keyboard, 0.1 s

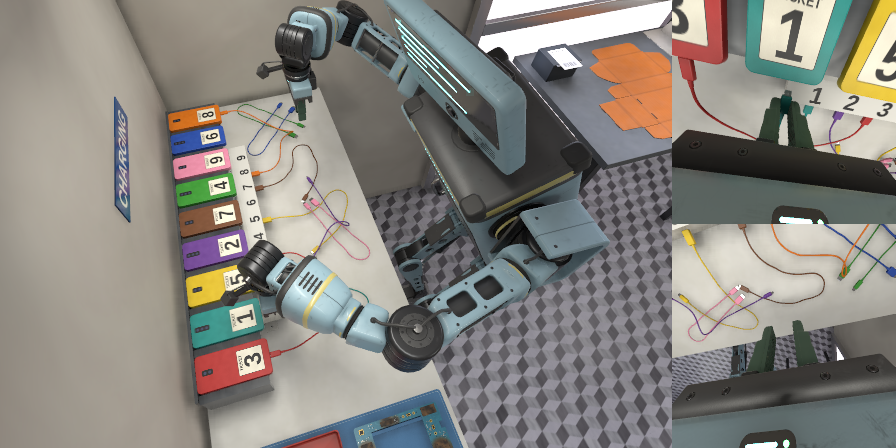R -97 761 834, 0 100 -1, -28 1 96, 23. L -145 895 332, -1 100 -2, -26 2 96, 11. Base. Camera 1857, 0 85 53, 100 0 0

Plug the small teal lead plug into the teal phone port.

L> a1 f1 s5 x11
